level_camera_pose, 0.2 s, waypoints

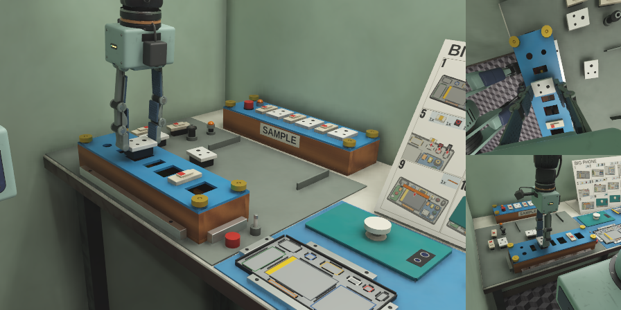R -154 302 814, -7 100 1, 73 4 69, 51. Base. Camera 1200, 1 38 92, 100 -2 0
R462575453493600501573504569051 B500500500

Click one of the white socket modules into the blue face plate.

R462576454494600501573504569044
